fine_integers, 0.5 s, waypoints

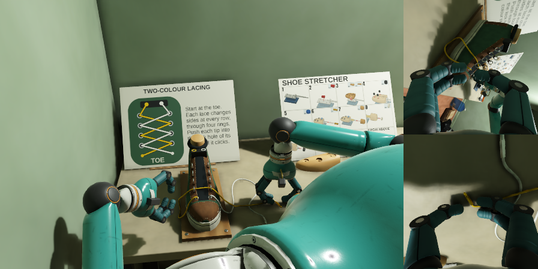R 458 -231 5, 1 -1 -100, 56 83 0, 21, tips 0 -20 129, 12 17 131, -12 18 131. L 523 71 108, 37 -78 -50, 28 -42 86, 13, tips 0 16 129, 12 -15 130, -12 -14 131. Base. Camera -125 320 613, 79 -42 -44, -49 -87 -5
45779,-23097,518,9164,29900,-16,2092,0,-2035,12903,1151,1733,13070,-1152,1800,13051,52325,7150,10793,20371,5423,2265,1271,0,1552,12932,1152,-1456,13048,-1151,-1402,13070,0,0,0

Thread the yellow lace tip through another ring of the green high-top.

45910,-23056,-393,9189,29904,4,1977,0,-1872,12983,1152,1882,13127,-1151,1707,13122,52344,7157,10791,20372,5424,2267,1298,0,1626,13011,1152,-1487,13064,-1152,-1389,13072,-8,27,1
